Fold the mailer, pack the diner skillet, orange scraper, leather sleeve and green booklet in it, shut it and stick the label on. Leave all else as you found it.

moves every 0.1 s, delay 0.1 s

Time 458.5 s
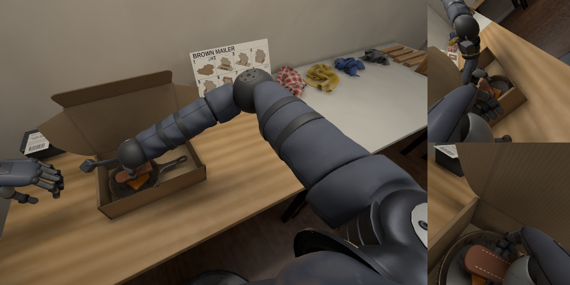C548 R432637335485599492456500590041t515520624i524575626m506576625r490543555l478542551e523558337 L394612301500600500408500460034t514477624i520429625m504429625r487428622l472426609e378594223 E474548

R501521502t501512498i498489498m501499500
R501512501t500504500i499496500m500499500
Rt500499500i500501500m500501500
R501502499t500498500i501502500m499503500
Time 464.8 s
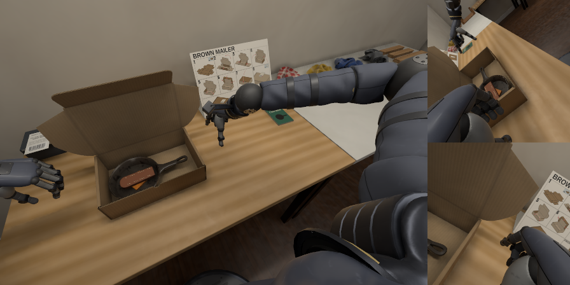C548 R504616365484598493458499591070t515488623i515601625m506544575r490540566l479539559e598547326 L394612301500600500408500460034t514477624i520429625m504429625r487428622l472426609e378594223 E474548

R549501533500526502500e520505483
R547501537500528502500
R545501538500529503500
R545501538500529503500
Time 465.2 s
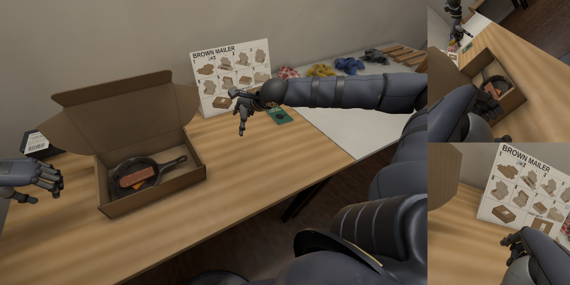C548 R526616380479598499493500600070t515488623i515601625m506544575r490540566l479539559e608550318 L394612301500600500408500460034t514477624i520429625m504429625r487428622l472426609e378594224 E474548

R546501538501528502500
R546501538501529502500
R545501538501529502500e493498507
R544500538502529502500e490497510
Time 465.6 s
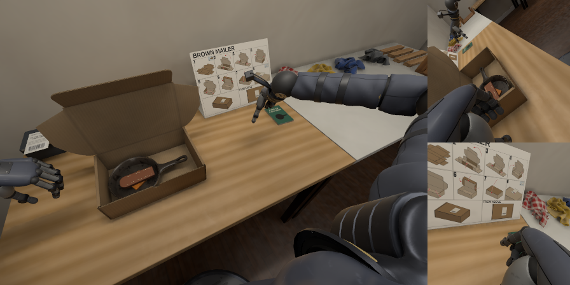C548 R546616397476597509536500593070t515488623i515601625m506544575r490540566l479539559e609551317 L394612301500600500408500460034t514477624i520429625m504429625r487428622l472426609e377594223 E474548

R544500538503529502500e487498512
R544501538503528501500e483499515
R543501539502528501500e478500518
R542502538502528502500e473501521
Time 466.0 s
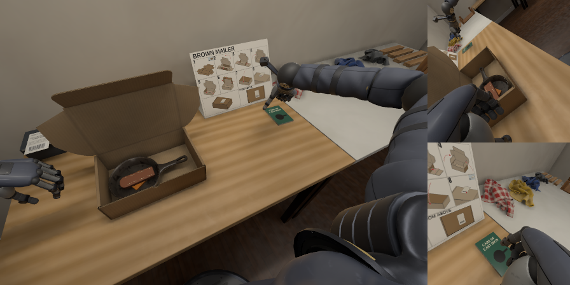C548 R566617414479595522572500569070t515488623i515601625m506544575r490540566l479539559e604551322 L394612301500600500408500460034t514477624i520429625m504429625r487428622l472426609e378594223 E474548

R535508532502524501500
R527517524502518500500
R514529513502510500500
R505535505501504500500
